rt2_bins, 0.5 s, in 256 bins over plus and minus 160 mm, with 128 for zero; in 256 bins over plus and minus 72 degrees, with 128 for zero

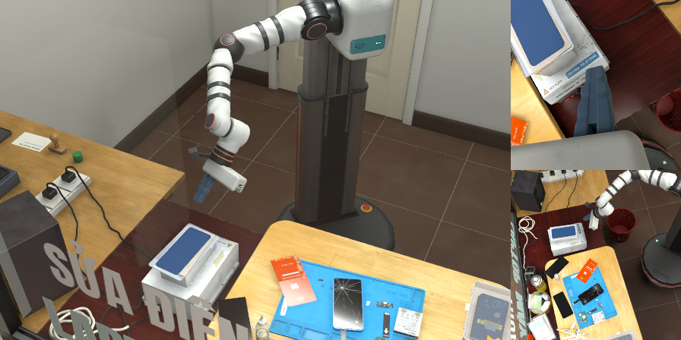R 373 -608 924, 29 -61 -74, -90 -44 0, 0. Camera 1647 -822 2098, -73 22 -64, 30 95 -2

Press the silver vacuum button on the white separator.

0 118 136 55 128 128 128 254
